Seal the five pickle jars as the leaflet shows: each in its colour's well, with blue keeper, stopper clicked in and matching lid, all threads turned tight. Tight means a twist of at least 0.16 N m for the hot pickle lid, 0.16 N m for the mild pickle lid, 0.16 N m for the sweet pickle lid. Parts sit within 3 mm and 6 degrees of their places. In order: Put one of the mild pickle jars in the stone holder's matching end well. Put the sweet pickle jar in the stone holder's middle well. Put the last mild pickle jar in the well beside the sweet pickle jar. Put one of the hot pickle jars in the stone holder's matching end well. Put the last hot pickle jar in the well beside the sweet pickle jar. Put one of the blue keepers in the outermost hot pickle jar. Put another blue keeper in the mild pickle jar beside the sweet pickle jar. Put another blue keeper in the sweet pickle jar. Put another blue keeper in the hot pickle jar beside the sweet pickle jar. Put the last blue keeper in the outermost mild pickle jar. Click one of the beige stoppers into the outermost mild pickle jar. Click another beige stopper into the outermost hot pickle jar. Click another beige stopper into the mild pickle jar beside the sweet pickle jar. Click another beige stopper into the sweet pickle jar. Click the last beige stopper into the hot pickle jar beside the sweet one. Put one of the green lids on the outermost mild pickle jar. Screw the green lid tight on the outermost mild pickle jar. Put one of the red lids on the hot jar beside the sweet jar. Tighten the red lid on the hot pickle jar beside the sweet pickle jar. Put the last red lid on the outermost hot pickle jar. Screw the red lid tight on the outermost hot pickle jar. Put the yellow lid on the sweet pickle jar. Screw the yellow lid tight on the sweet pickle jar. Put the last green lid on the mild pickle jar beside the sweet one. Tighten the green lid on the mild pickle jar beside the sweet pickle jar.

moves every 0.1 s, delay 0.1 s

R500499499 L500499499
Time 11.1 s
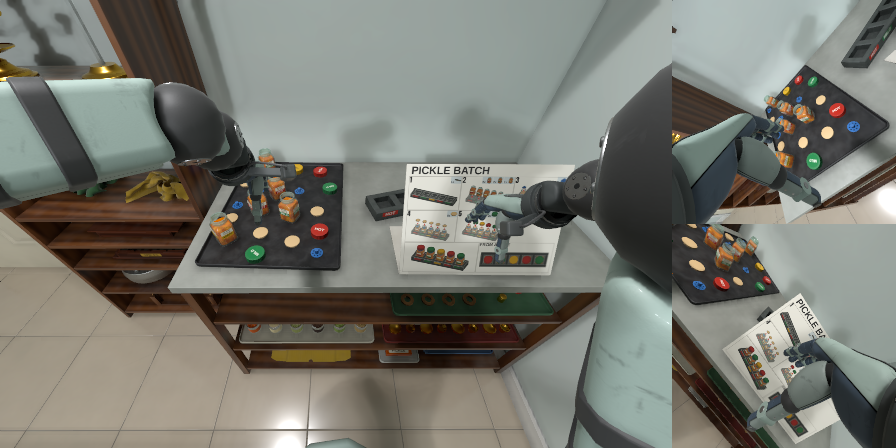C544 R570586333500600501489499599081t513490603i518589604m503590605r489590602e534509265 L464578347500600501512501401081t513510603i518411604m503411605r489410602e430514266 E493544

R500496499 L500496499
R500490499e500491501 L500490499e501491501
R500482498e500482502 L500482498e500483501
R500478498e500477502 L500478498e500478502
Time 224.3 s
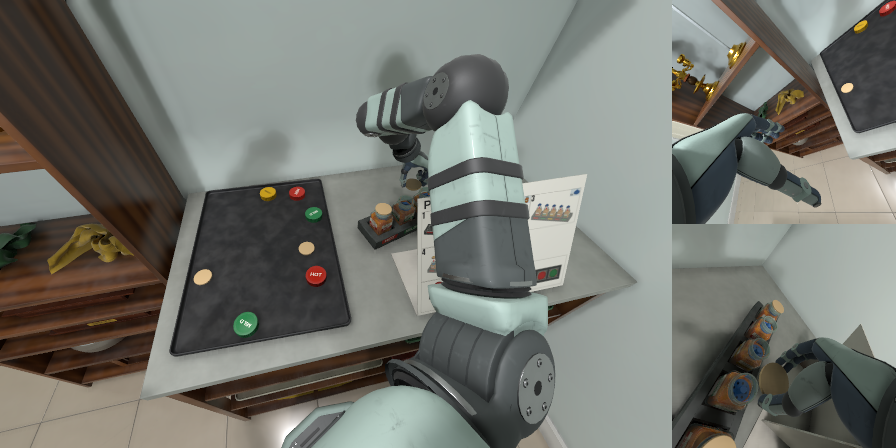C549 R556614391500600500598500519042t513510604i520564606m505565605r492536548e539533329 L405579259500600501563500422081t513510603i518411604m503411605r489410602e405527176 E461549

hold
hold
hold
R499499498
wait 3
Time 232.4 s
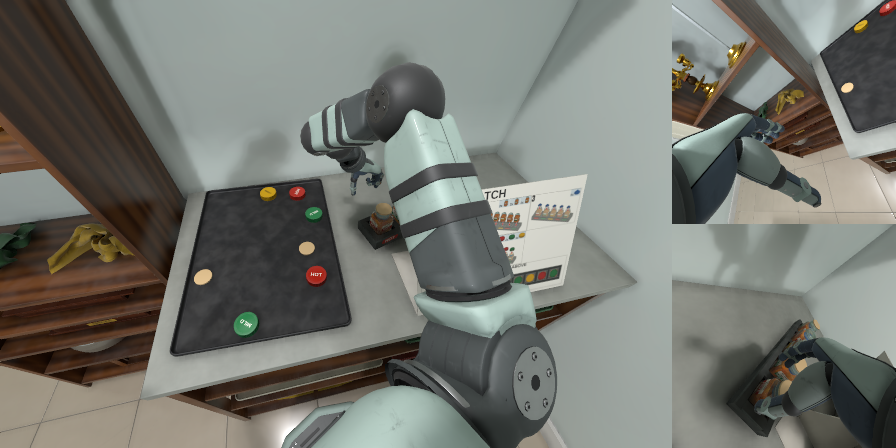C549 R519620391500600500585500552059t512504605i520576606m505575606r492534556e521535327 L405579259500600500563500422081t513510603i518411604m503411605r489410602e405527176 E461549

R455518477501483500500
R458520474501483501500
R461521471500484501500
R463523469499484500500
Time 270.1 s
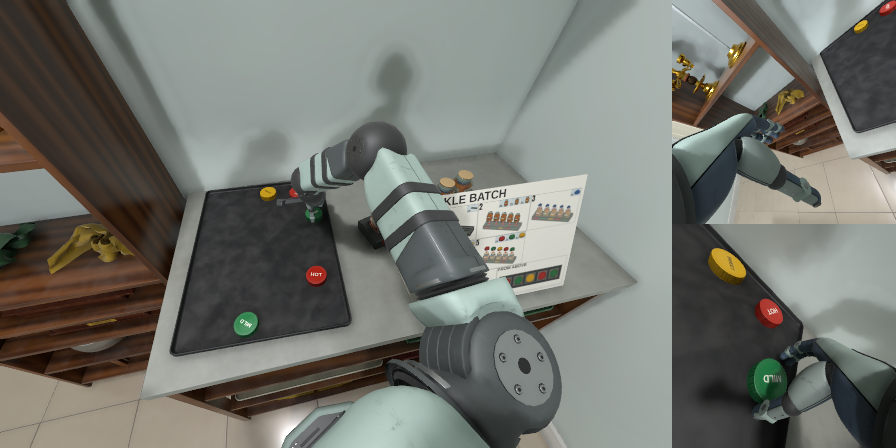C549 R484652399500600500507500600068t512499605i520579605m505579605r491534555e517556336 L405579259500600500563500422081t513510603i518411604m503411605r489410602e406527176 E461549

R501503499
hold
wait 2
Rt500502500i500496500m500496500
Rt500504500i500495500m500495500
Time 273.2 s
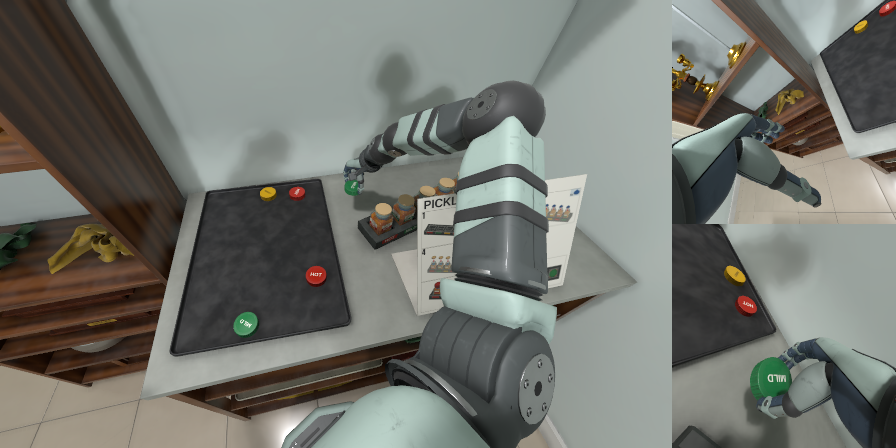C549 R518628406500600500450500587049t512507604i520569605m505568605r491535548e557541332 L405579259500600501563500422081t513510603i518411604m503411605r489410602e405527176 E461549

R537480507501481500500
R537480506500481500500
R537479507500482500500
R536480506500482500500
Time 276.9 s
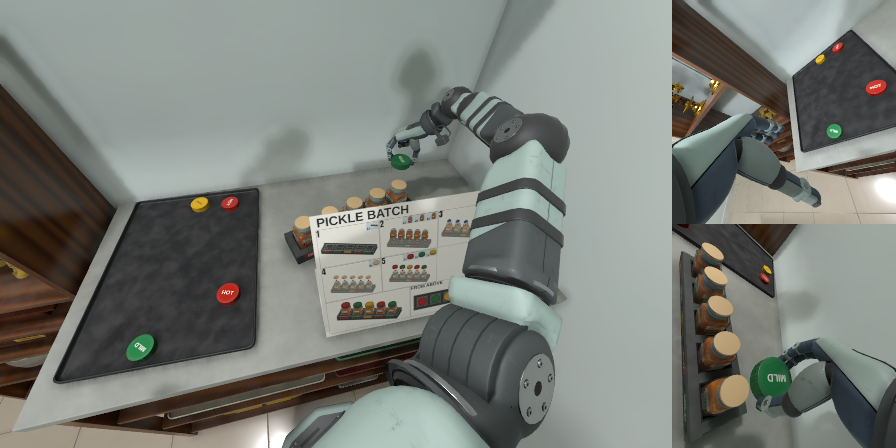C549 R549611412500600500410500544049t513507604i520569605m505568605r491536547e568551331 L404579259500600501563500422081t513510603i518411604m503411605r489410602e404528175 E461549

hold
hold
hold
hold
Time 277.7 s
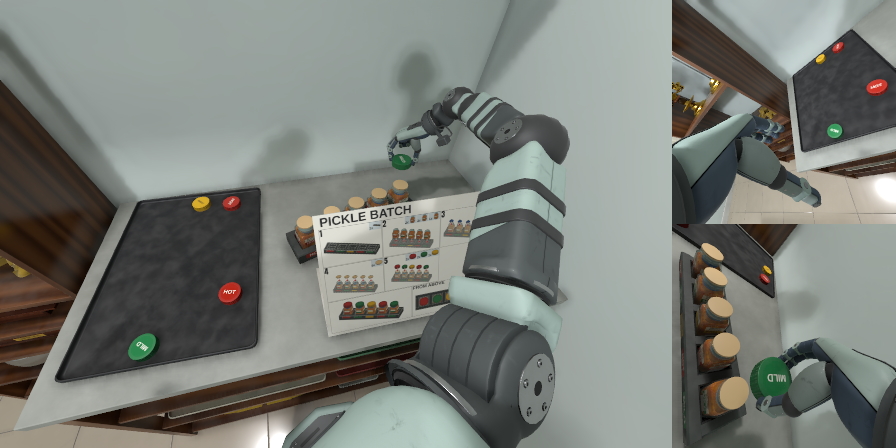C549 R550611412500600500410500544049t513507604i520569605m505568605r491536547e569551332 L405579259500600501563500422081t513510603i518411604m503411605r489410602e405527176 E461549

R506525491
R505528491499500500500
R503526492499500500500
R501520495
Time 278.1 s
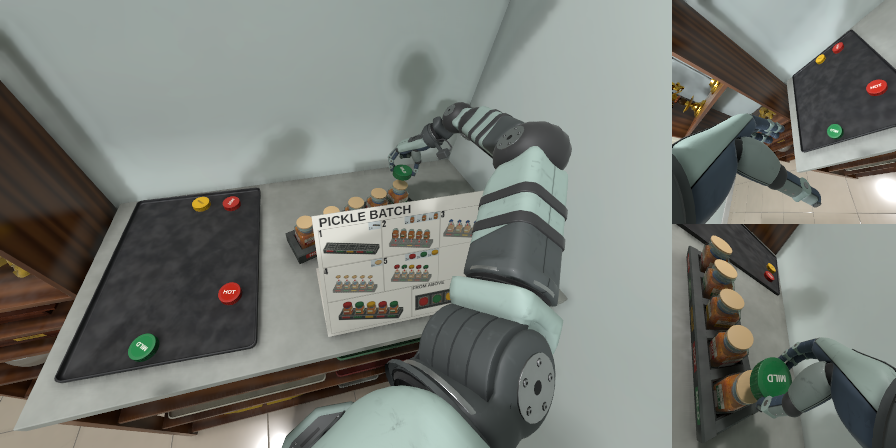C549 R552620409499600499410500544049t512506605i520568605m505568605r491536547e571554331 L405579259500600500563500422081t513510603i518411604m503411605r489410602e405527176 E461549

R500514498
R500510499
R501505498
R500501498
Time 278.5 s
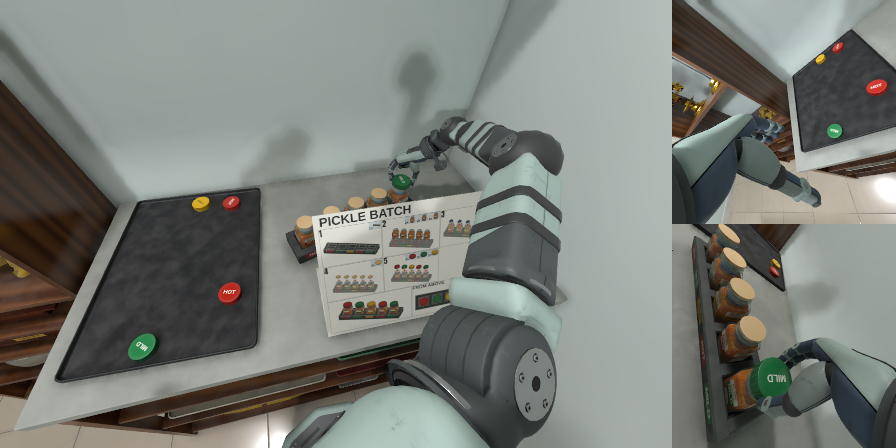C549 R552628409499600498410500544049t512506605i520568605m505568605r491536547e572558332 L405579259500600500563500422081t513510603i518411604m503411605r489410602e405527176 E461549

hold
hold
R500501499
R500503499
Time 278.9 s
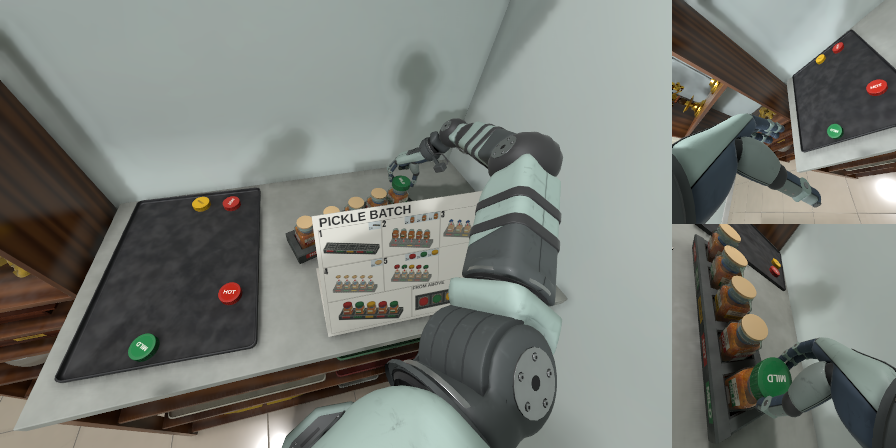C549 R552628409499600498410500544049t512506605i520568605m505568605r491536547e572558332 L405579259500600500563500422081t513510603i518411604m503411605r489410602e405527176 E461549

R500504498
R500502498500502500500
R500500498500513500500t501518498i499490499
R500499498500526500500
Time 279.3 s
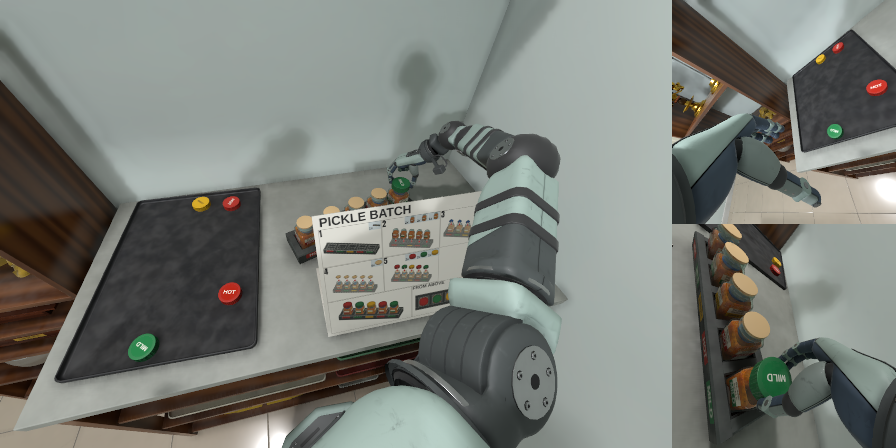C549 R552630409499600498411500545048t512507605i520568605m505567605r491536547e572559332 L405579259500600500563500422081t513510603i518411604m503411605r489410602e405527176 E461549

R501499498500538500500
R501499499500545499500
R501499499500549499500
R502499498500549499500t503519498e493482496
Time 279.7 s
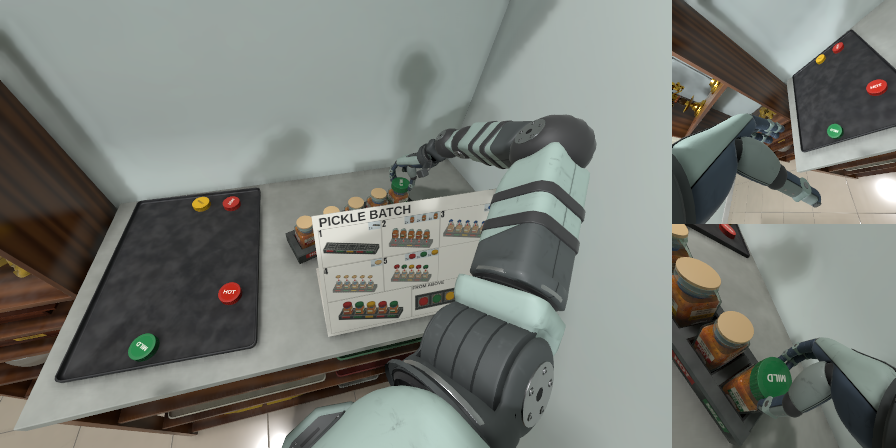C549 R553630409498600499443500582048t511507605i520568605m505567605r491536547e574548328 L405579259500600500563500422081t513510603i518411604m503411605r489410602e405527176 E461549

R502499498500550499500
R502499498500550499500
R501500498500549500500
R501500497499550500500
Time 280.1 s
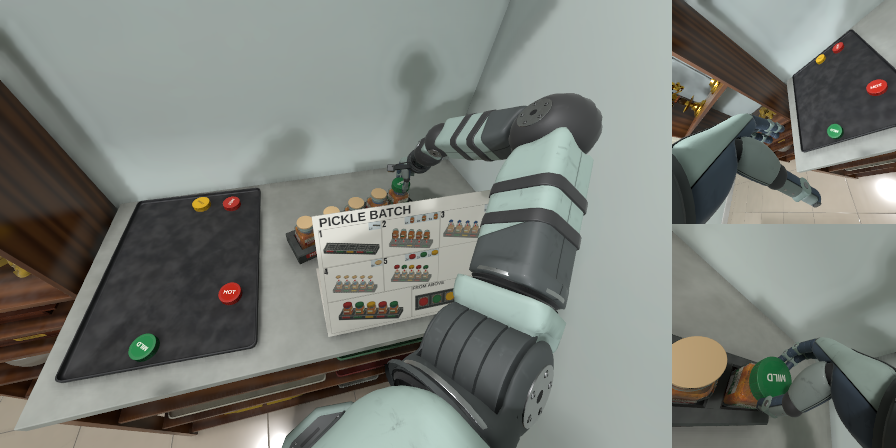C549 R554630409498600500511500599048t512507605i520568605m505567605r491536547e569542328 L405579259500600500563500422081t513510603i518411604m503411605r489410602e405527176 E461549

R502500497499550500500
R502501497499549499500
R501501497500544499500
R502501497500535500500
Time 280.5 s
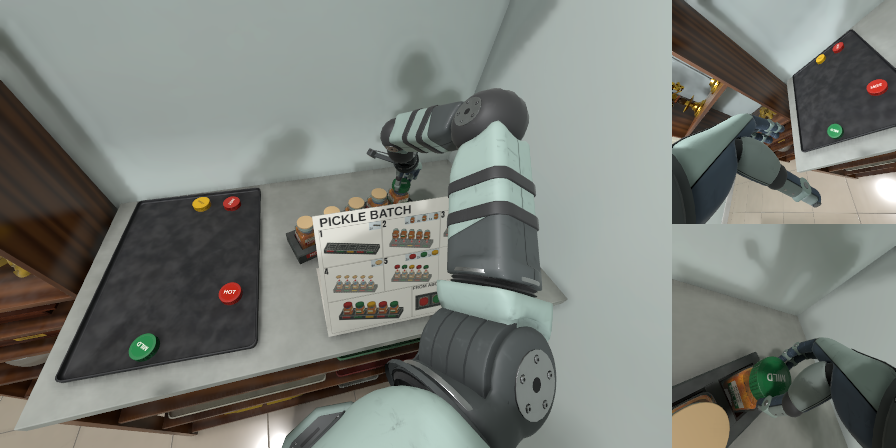C549 R554630409499600501573500569048t512506605i520568605m506567605r491536547e550545335 L405579259500600500563500422081t513510603i518411604m503411605r489410602e405527176 E461549

R502501498500520500500
hold
R502501498499501500500
hold
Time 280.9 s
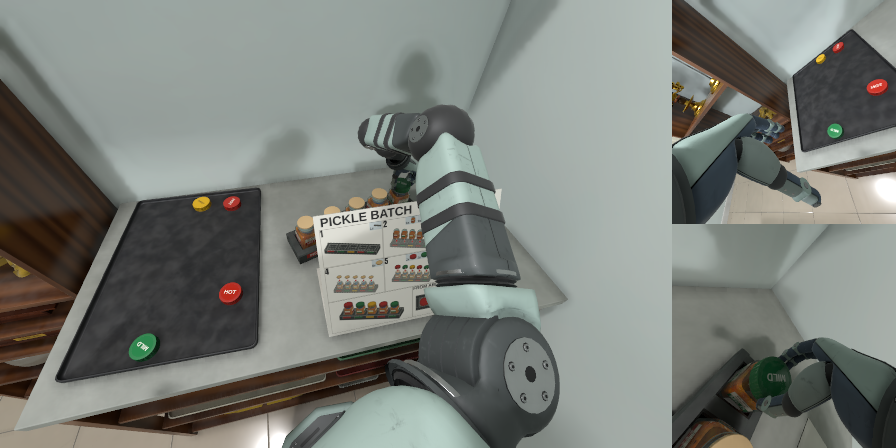C549 R554630408500600502591499542048t512506605i520568605m506567605r491536547e540551338 L405579259500600501563500422081t513510603i518411604m503411605r489410602e406527176 E461549

hold
Rt501514499i499492499m499494499
R502502499t500505500i500497500m500498500
R503502499499500500500t500499500i500501500m500501500
R502501499498500500500
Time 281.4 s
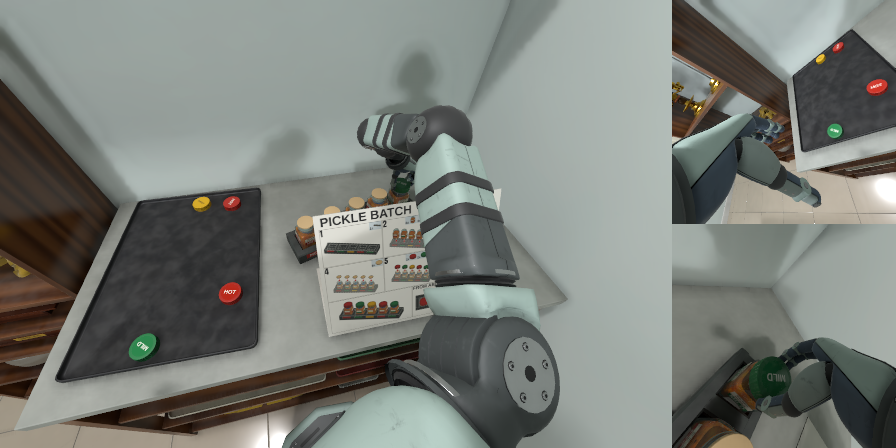C549 R554630408500600502591499541049t513506605i520568605m505567605r491536547e540551338 L405579259500600501563500422081t513510603i518411604m503411605r489410602e405527176 E461549

R502500499i500501500m500501500
R502499499499497500500t499500500i500501500m500502500
R501498499500487500500t500498500i500503500m500504500
R500497500501474500500t500494500i500508500m500509500r500499502
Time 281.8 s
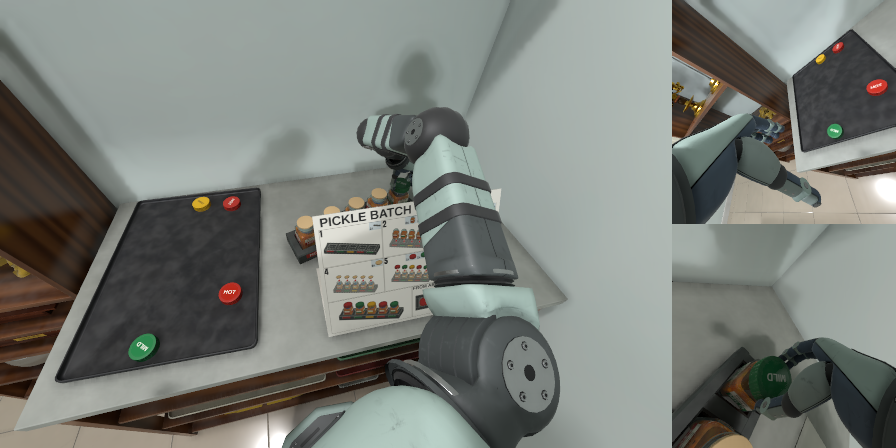C549 R554631408500600500591500542053t513503605i520569605m505568605r491536547e539552338 L405579259500600500563500422081t513510603i518411604m503411605r489410602e405527176 E461549

R500496500501463500500t500493500i500508500m500509500r500498505
R499496500500456500500t500497500r500498505
R498497500500452501500t500501500r500498505
R498498500501452501500t500503500r500499504
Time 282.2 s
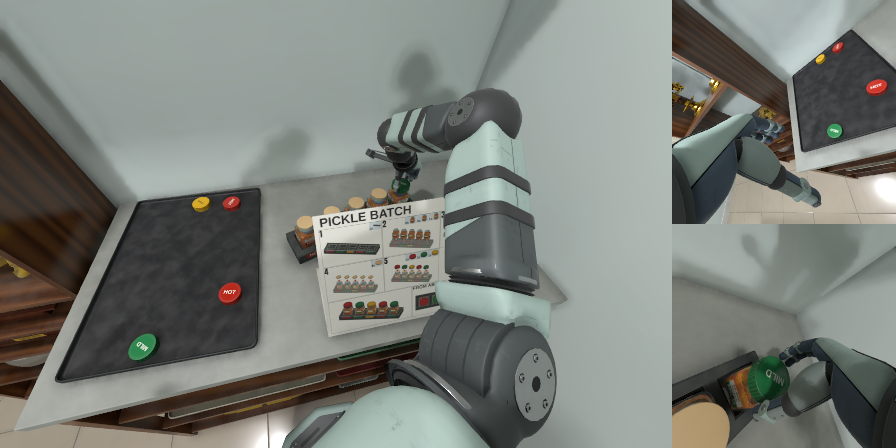C549 R554630408501600500561500579068t513497605i520578605m505578605r491535551e553543334 L405579259500600501563500422081t513510603i518411604m503411605r489410602e405527176 E461549

R498499500501452501500r500500503
R499499499500452500500
R499499499500451500500e528513492
R499499499501451501500
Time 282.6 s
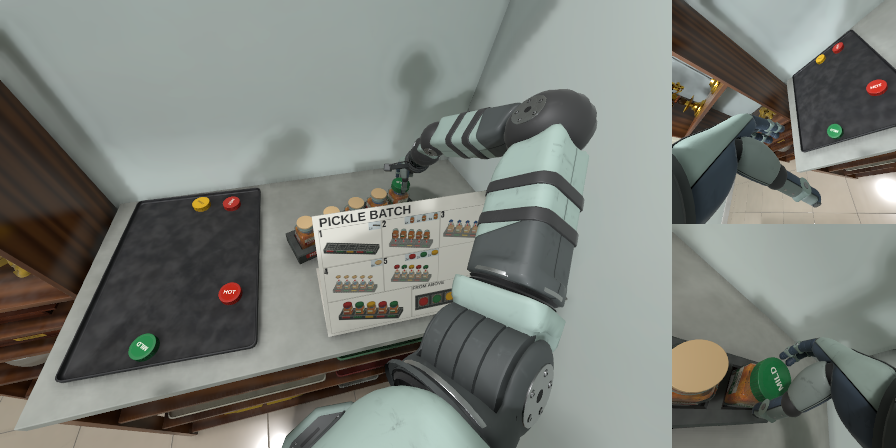C549 R553630409500600500496500600066t513500605i520578605m505578605r491534555e570542327 L405579259500600501563500422081t513510603i518411604m503411605r489410602e405527176 E461549

R500499499501452501500
R500499498501453500500
R500499498501459500500
R500499498500467500500
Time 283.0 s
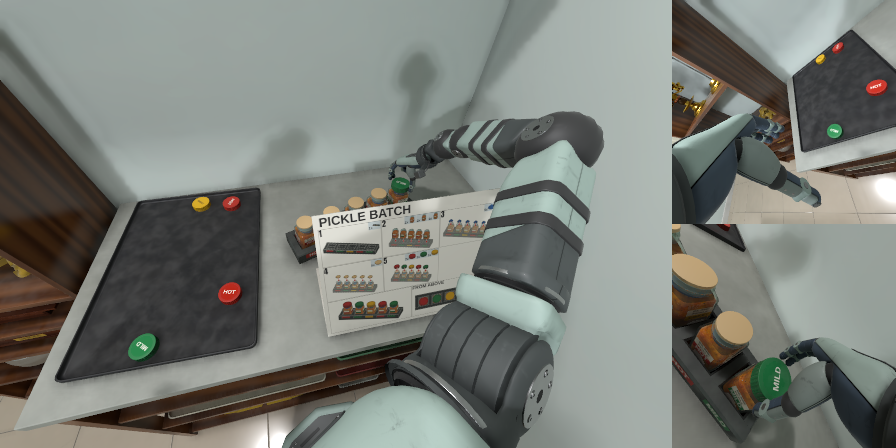C549 R553630409500600500433500574065t513500605i520578605m505578605r491534555e575549328 L405579259500600501563500422081t513510603i518411604m503411605r489410602e405527176 E461549

R500498498500480500500
hold
hold
hold
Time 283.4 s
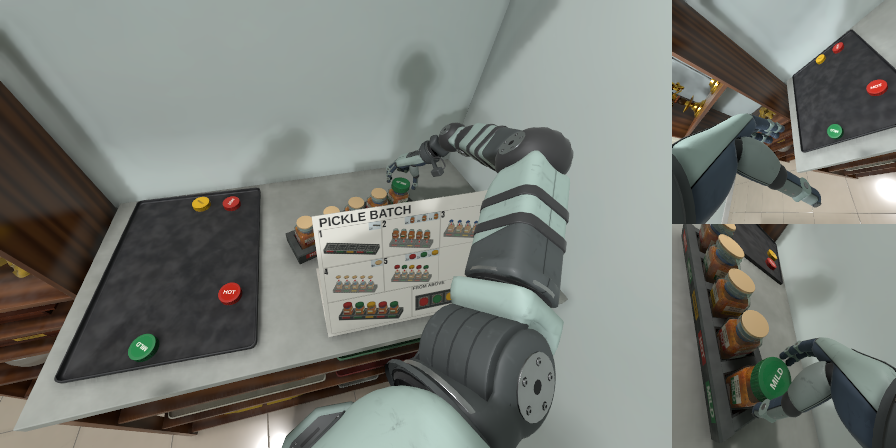C549 R553630408500600500413500549065t513500605i520578605m505578605r491534555e573556331 L405579259500600500563500422081t513510603i518411604m503411605r489410602e405527176 E461549

Rt500501500i499498500m500498500
Rt500505500i499495500m500495500
Rm500495500
Rt500505500i500495500m500495500
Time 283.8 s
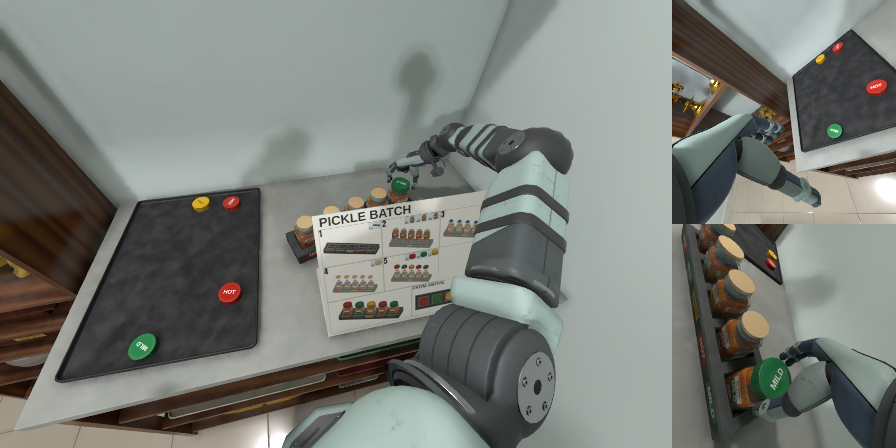C549 R553630408500600500413500550062t513501605i520576605m505576605r491534555e573556331 L405579259500600500563500422081t513510603i518411604m503411605r489410602e405527176 E461549

R500499498t500504500i500495500m500495500
Rt500504500i500495500m500495500
Rt500504500i501500500m500500501
Ri500499500m500499500
Rt500511500i500495500m500495499r500500498
Rt501517498i499491499m500491498
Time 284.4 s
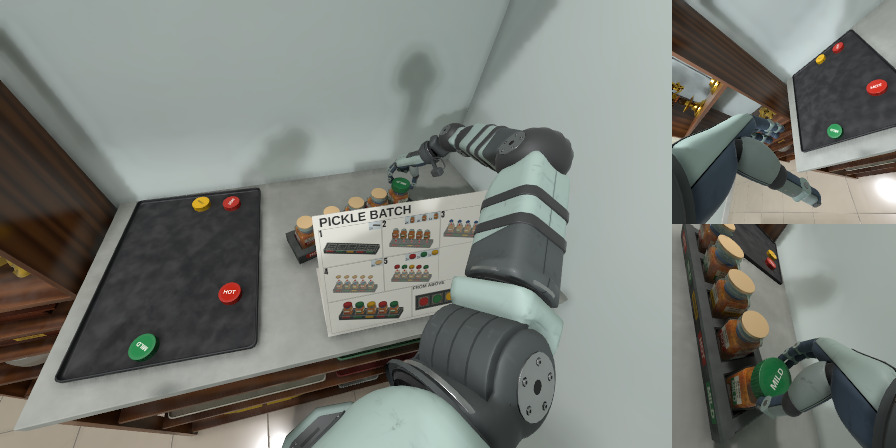C549 R553630408500600500413500550052t513507605i520572605m505572605r491534555e573556331 L405579259500600500563500422081t513510603i518411604m503411605r489410602e405527176 E461549

R500499498500502500500i499490499r500500498
R500498499500513500500t501517498i499490499m500490498r500500498
R500498499500525500500r500500498
R500498499500537500500t501517498r500500498
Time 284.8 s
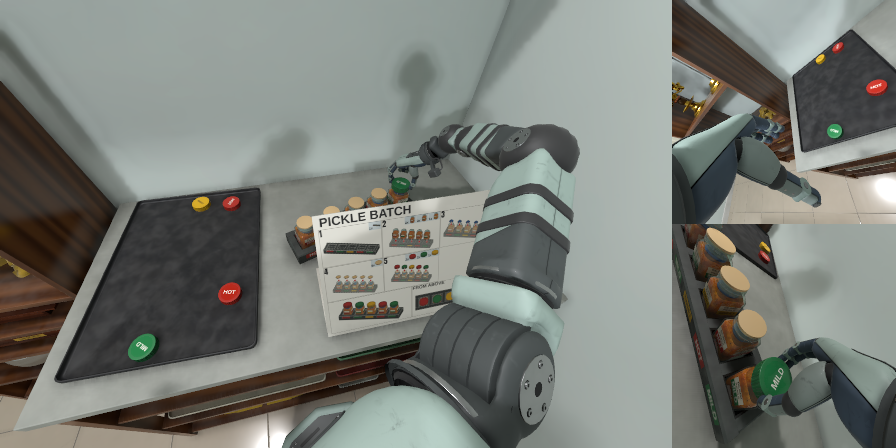C549 R553630408500600500420500560049t513508604i520570605m506570605r491534552e574554330 L405579259500600500563500422081t513510603i518411604m503411605r489410602e405527176 E461549

R500498499500545500500r500500498
R500498499500549499500
R500498499500549499500r500501498e488485499
R500498499500550499500
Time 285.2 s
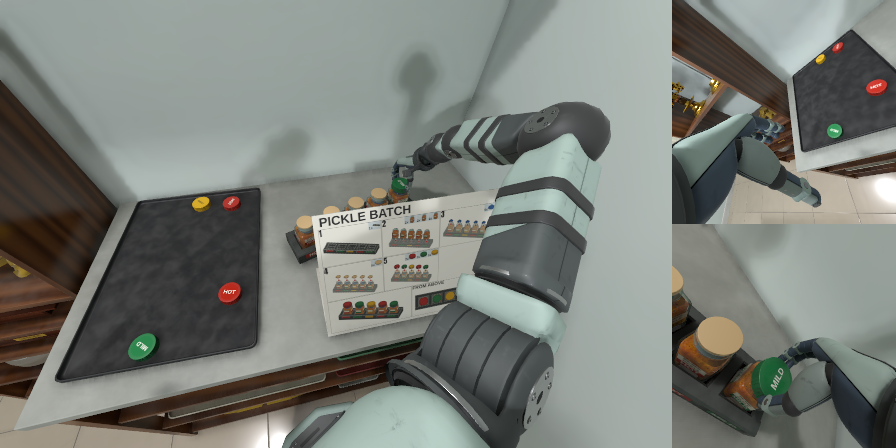C549 R553630408500600499471501596049t513508604i520570605m506570605r491534550e574545326 L405579259500600500563500422081t513510603i518411604m503411605r489410602e405527176 E461549

R501498499501549500500
R501499499501549499500r500501498
R501499498500550499500
R501499498500550500500
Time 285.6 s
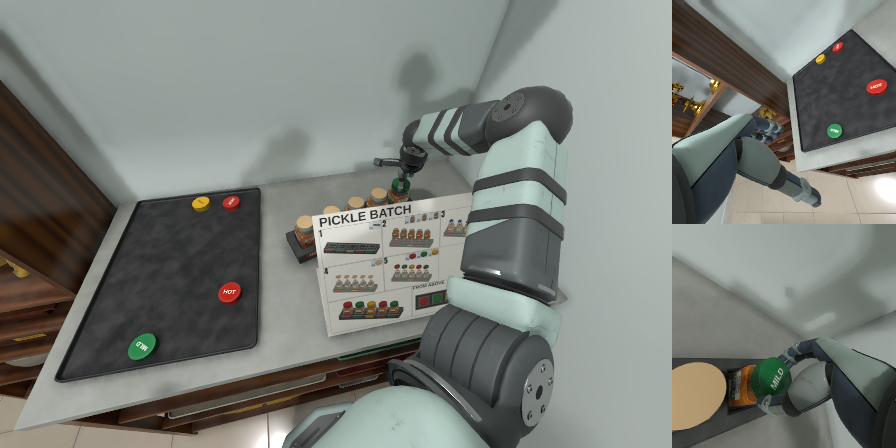C549 R553630409500600500541500591049t513508604i520570605m506570605r491535548e563542330 L405579259500600500563500422081t513510603i518411604m503411605r489410602e405527176 E461549

R502499498500548500500
R502500498500543499500
R502500497500535499500
R501500497500520500500
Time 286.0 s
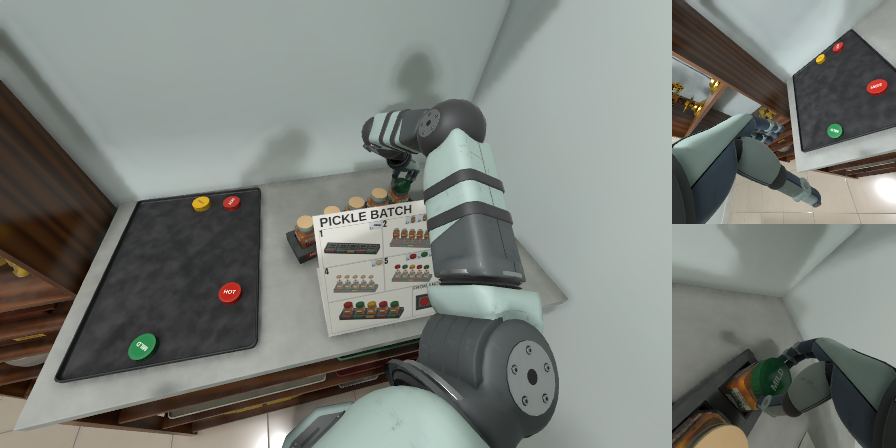C549 R553630408500600500587500549049t513508604i520569605m506570605r491536547e543548337 L405579259500600500563500422081t513510603i518411604m503411605r489410602e406527176 E461549

hold
hold
hold
Rt500514499i499494500m500494499
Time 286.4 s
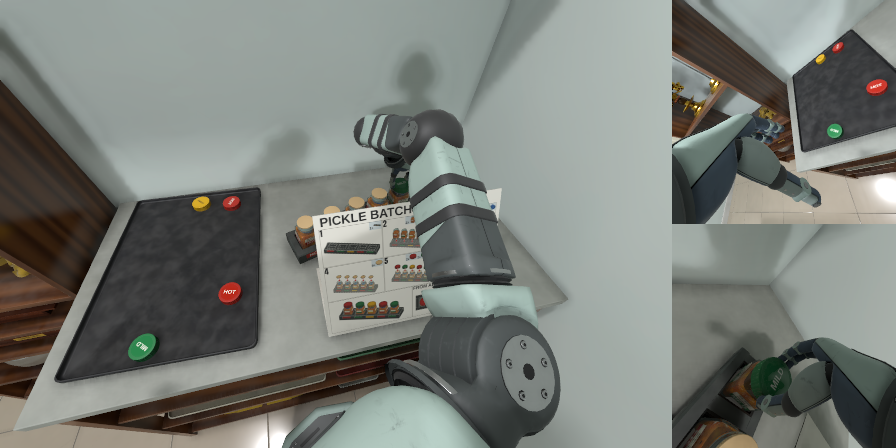C549 R553630408500600500592500538049t514507604i520569605m506569605r491536547e537553339 L405579259500600501563500422081t513510603i518411604m503411605r489410602e405527176 E461549

R502501498t500505500i500498500m500498500
Rt500499500i500501500m500501500
R501500498
Ri500501500m500501500
R501499499500498500500t499500500i500501500m500501500
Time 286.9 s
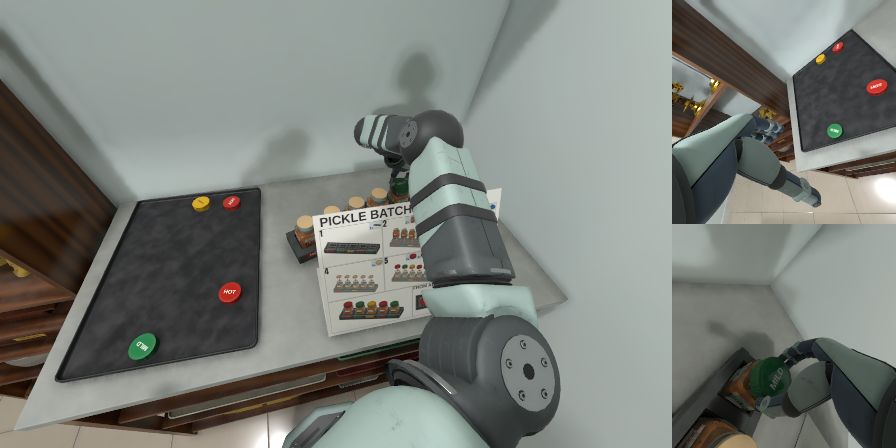C549 R553630408500600500592500538053t514505604i520571605m506571605r491536547e537553339 L405579259500600501563500422081t513510603i518411604m503411605r489410602e405527176 E461549

R500498499500487500500t499498500i500503500m500503500
R500497500500474500500t499494500i500507500m500507500r500499502
R500497500501462500500t499493500m500507500r500499504
R500498499501455501500t499496500r500499504
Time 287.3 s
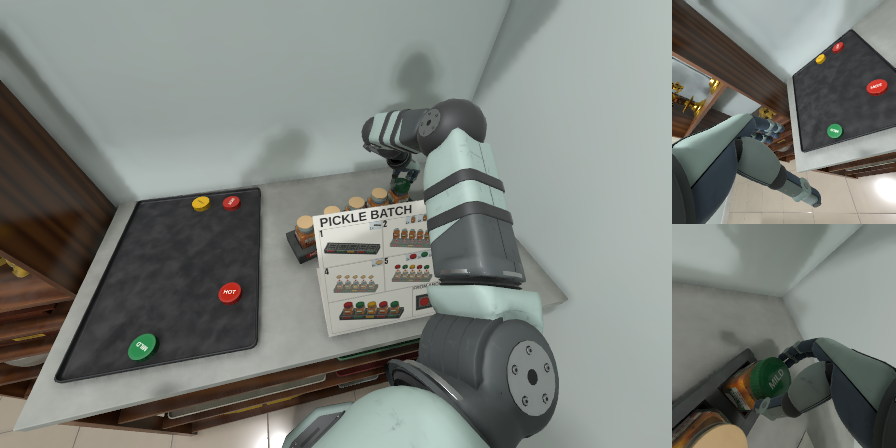C549 R554630408501600500580500560061t513502605i521576605m506575605r491535548e543548337 L405579259500600500563500422081t513510603i518411604m503411605r489410602e406527176 E461549

R499499499500452501500t499500500i499502500r500499505
R499499500500451501500t500501500r500499504
R499499500501451500500t500501500r500499503
R500499499501450500500r500500502
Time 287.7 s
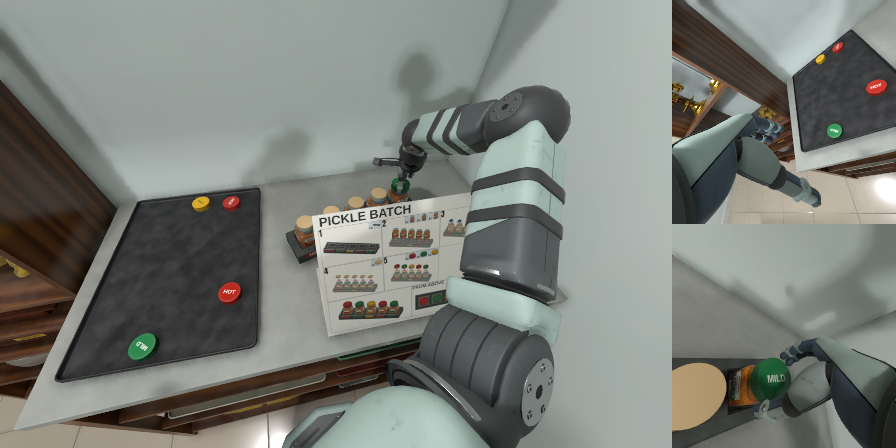C549 R553630409500600499524501597067t513499604i520579605m506578605r492534554e562542330 L405579259500600501563500422081t513510603i518411604m503411605r489410602e405527176 E461549

R500499499500450500500
R501499499500450501500
R500499499501450501500
R501500499501452501500
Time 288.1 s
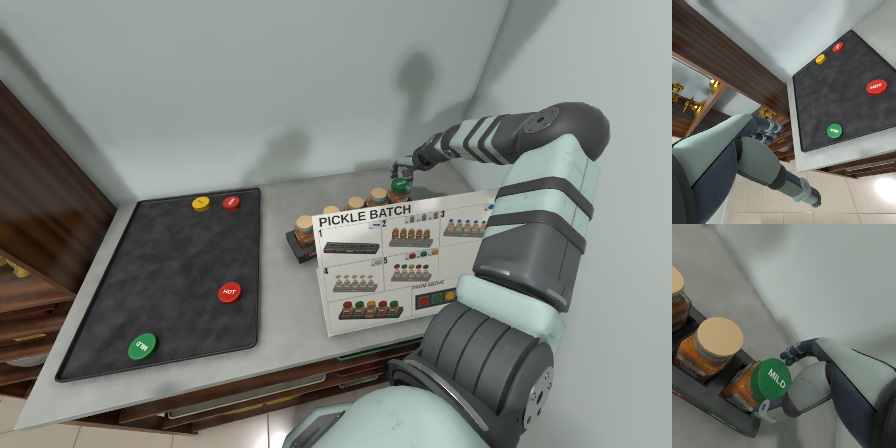C549 R553630409500600499455500589066t513500604i520579605m506578605r491534555e574545327 L405579259500600501563500422081t513510603i518411604m503411605r489410602e405527176 E461549

R501499499501458500500
R501499498500466500500
R500499498500480500500
hold
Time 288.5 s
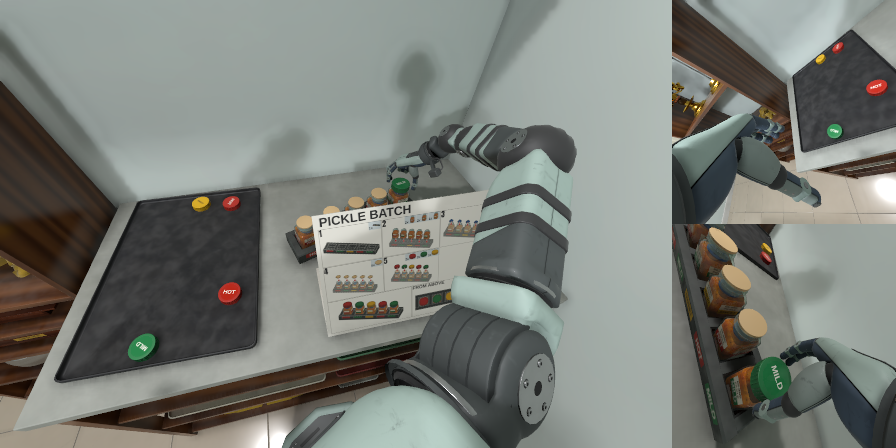C549 R553630408500600500414500551066t513500604i520579605m506578605r491534555e573554331 L405579259500600500563500422081t513510603i518411604m503411605r489410602e405527176 E461549

R499498497500499501500
hold
hold
Rt500502500i500497500m500498500
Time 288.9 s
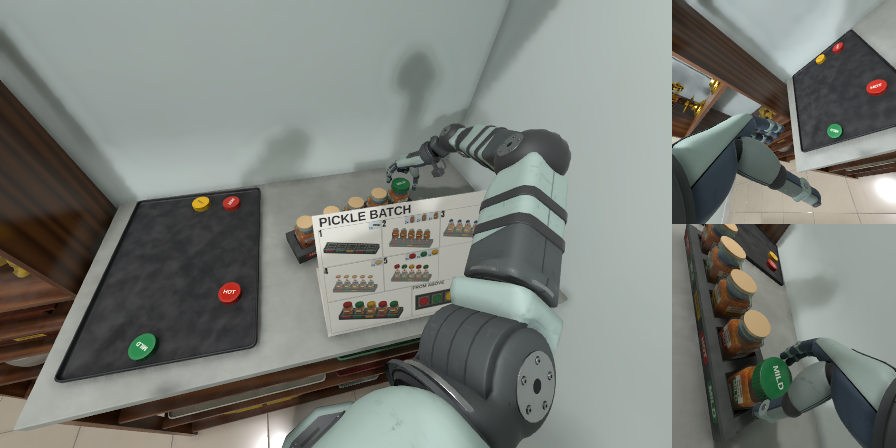C549 R553630408500600500413500549066t513500604i520579605m506578605r491534555e573556331 L405579259500600501563500422081t513510603i518411604m503411605r489410602e405527176 E461549

Rt500505500i500494500m500494500
R500499499t500505500
Rt500505500i500494500m500495500
Rt500505500i500494500m500495500
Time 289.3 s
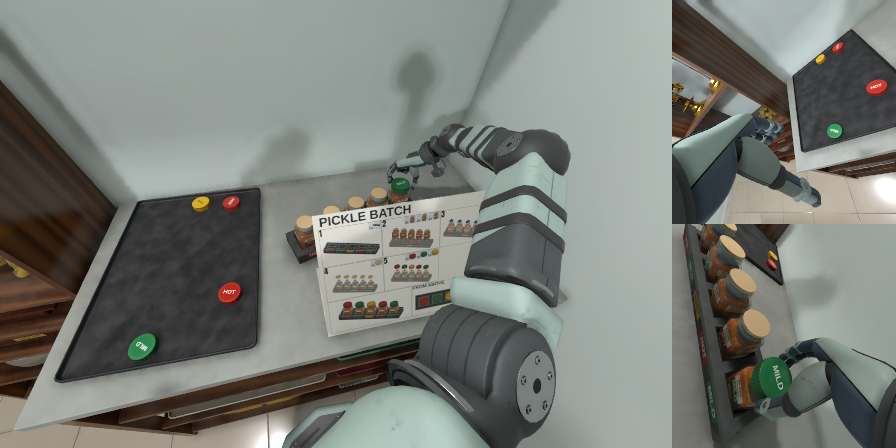C549 R553630408500600500413500549057t513504604i520573605m506573605r491534555e573557331 L405579259500600500563500422081t513510603i518411604m503411605r489410602e405527176 E461549

Rt500505500i500494500m500495500
Rt500505500i501500500m499500500
Rt500508500i500496500m500497500
Rt501517499i499492500m500493499r500500498
Rt501523497i499487499m500488498
R500498498500502500500r500500497
R500498498500513500500t501523496i499486499m499487498
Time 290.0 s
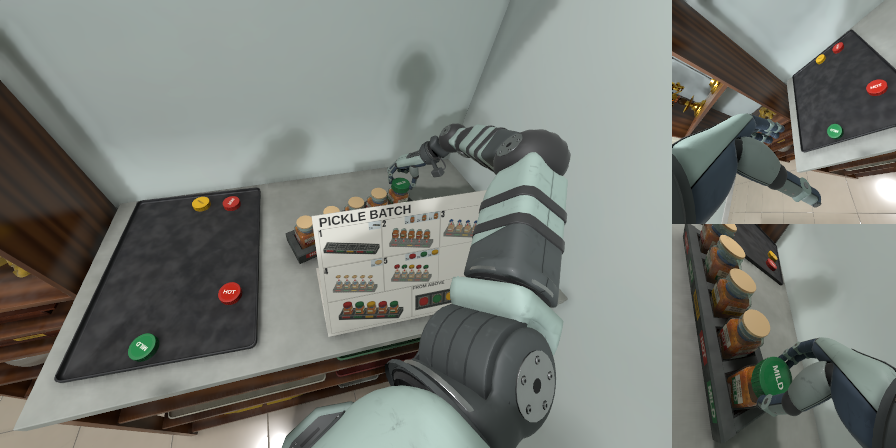C549 R553630408500600500413500549049t513509605i520570605m506570605r491534554e573557331 L405579259500600500563500422081t513510603i518411604m503411605r489410602e405527176 E461549

R500498498500526499500r500500498
R500498497500537499500r500500498e508476487
R500498497500545499500
R500498497500548500500m500488497r500500498
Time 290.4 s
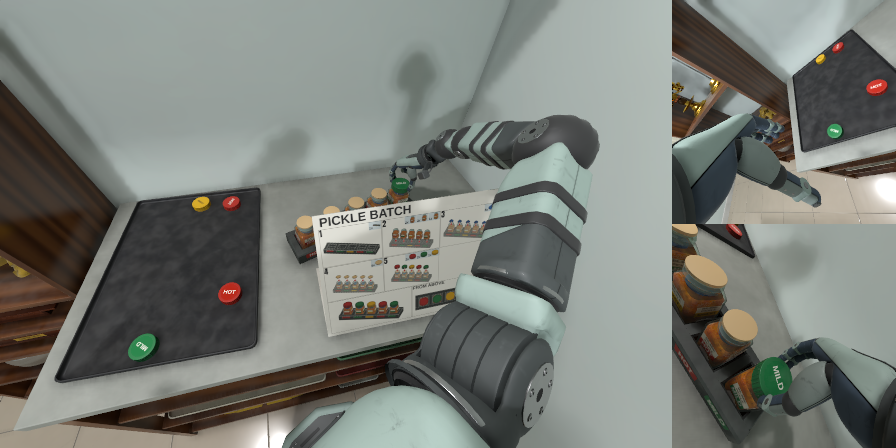C549 R553631408500600500440500580049t512509605i520570606m505570605r492534551e575550328 L405579259500600500563500422081t513510603i518411604m503411605r489410602e405527176 E461549

R500498498500549499500
R500498497500550499500t503523496r500501498
R500498497500549499500
R500499497500549500500
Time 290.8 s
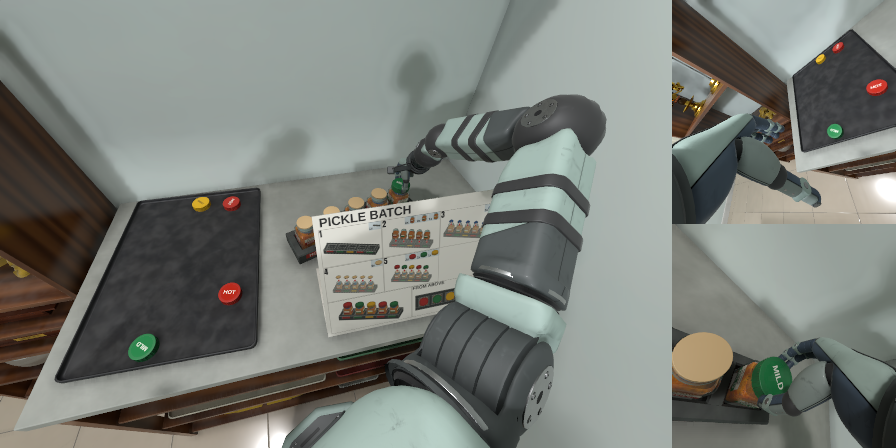C549 R553631408500600500506500600049t513509605i520570606m505570605r491535549e571543326 L405579259500600500563500422081t513510603i518411604m503411605r489410602e405527176 E461549

R500499497499550500500t501523496i498486498r500501498
R500499497499550500500
R500499497499549499500
R500499496499544499500
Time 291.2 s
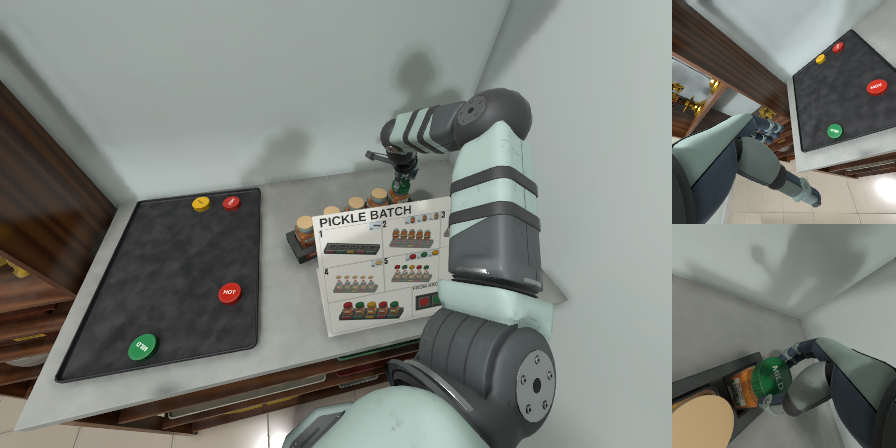C549 R553631408500600500569500572049t511509605i521570605m506570605r491536547e554544333 L405579259500600500563500422081t513510603i518411604m503411605r489410602e405527175 E461549

R501500495499535500500
R501500495499521500500t507523496r500501500
R502499494499509500500t512522497
Rt515522496m499486497
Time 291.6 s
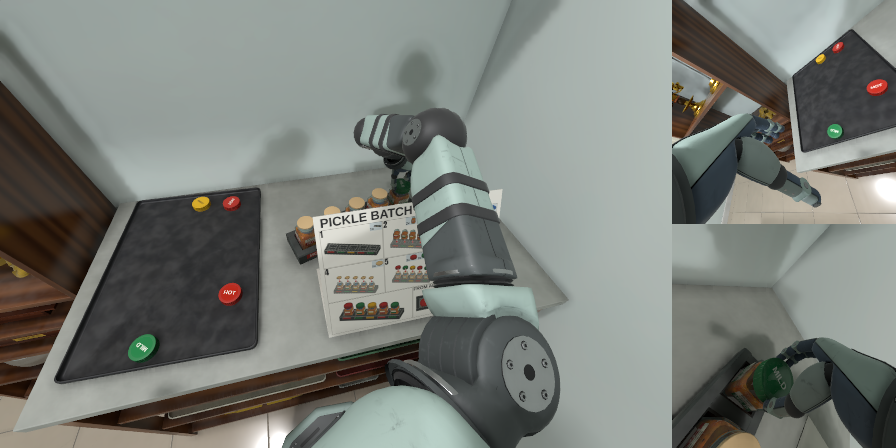C549 R553630408501600501592499540047t505510604i523569605m506571605r491536547e538552338 L405579258500600500563500422081t513510603i518411604m503411605r489410602e406527175 E461549

hold
Rt515523496i494487498
R501499495499498501500
R501498495499493501500
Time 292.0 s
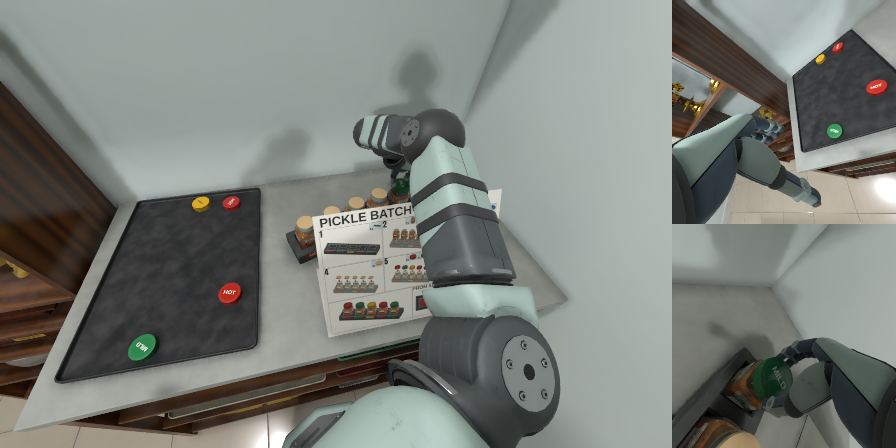C549 R553630408501600501592499540048t508510604i523569605m506571605r491537547e538552338 L405579259500600500563500422081t513510603i518411604m503411605r489410602e405527175 E461549

R501497495499490501500t514523496i494486498
R501497496500489500500
R501496497500489500500
R500496497500489500500
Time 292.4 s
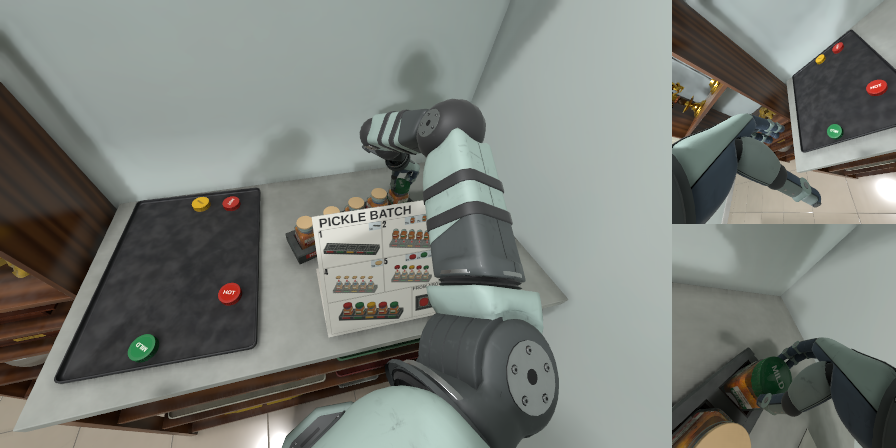C549 R553630407501600501584499554048t515509605i521570605m505570605r491537547e542548337 L405579259500600500563500422081t513510603i518411604m503411605r489410602e405527175 E461549

R500495497500489501500
R499494498500489501500t504523496
R499492498
R499491498500497500500t500523496
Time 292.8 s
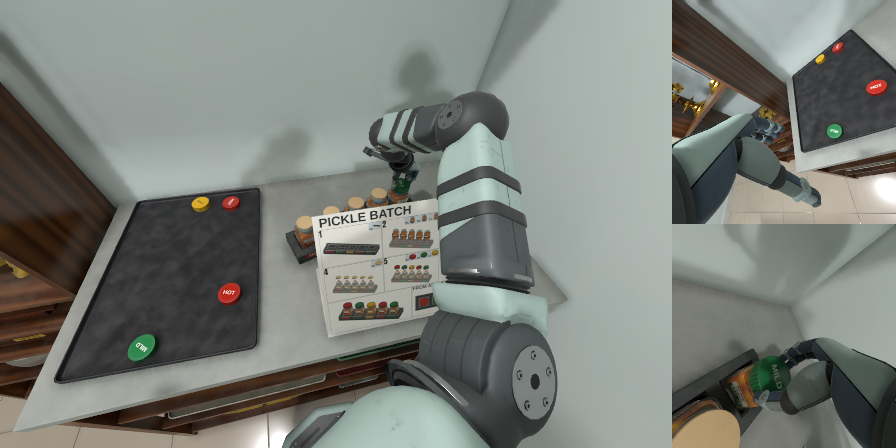C549 R553630407500600500575500567048t520509605i520571605m504569605r491537547e548545335 L405579259500600500563500422081t513510603i518411604m503411605r489410602e405527175 E461549

R499491498t498523496m501489497
hold
Rt497523496m501489498
R500498498
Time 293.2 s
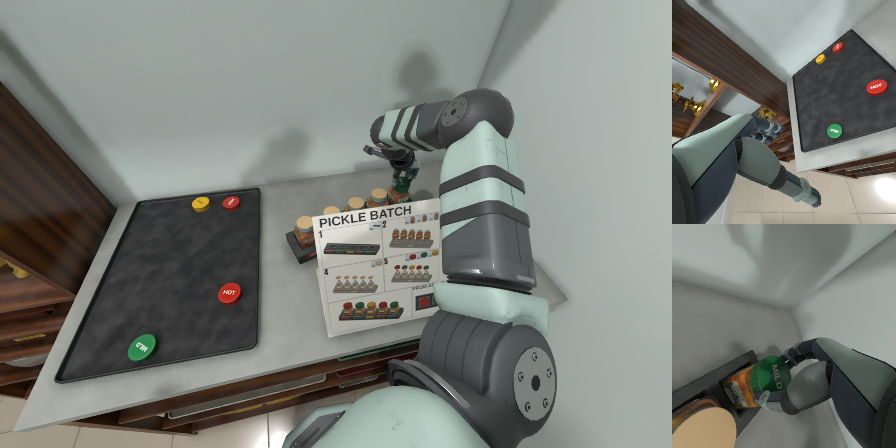C549 R553628407501600500574499567048t519509605i519570605m504569605r491537547e549544334 L405579259500600501563500422081t513510603i518411604m503411605r489410602e405528175 E461549

R499503499t497523496
R499507499
R500505499
R500500498t498523496i498486499
